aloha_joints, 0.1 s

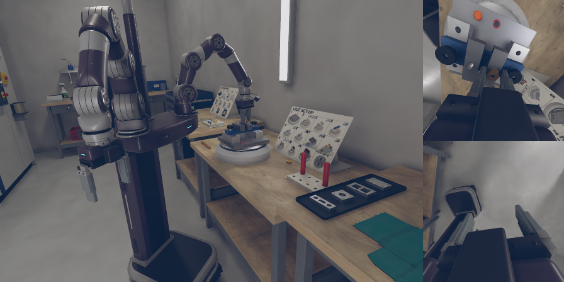R joints 54 13 26 103 0 38 -54, 269 -479 255, 0 0 -100, 0 -100 0, 94. L joints 54 17 30 100 1 33 96, 275 485 217, 1 0 -100, 49 87 1, 34. Torso joints 730. Base. Camera 783 -824 537, -48 83 -30, 87 48 -6
[0.947, 0.302, 0.520, 1.740, 0.012, 0.572, 1.672, 0.36, 0.948, 0.232, 0.448, 1.795, 0.000, 0.667, -0.948, 1.00, 0.730, 0.000, 0.000, 0.000]

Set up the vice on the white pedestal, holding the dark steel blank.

[0.946, 0.303, 0.521, 1.741, 0.007, 0.568, 1.992, 0.00, 0.947, 0.232, 0.448, 1.796, 0.000, 0.667, -0.947, 1.00, 0.730, 0.000, 0.000, 0.000]
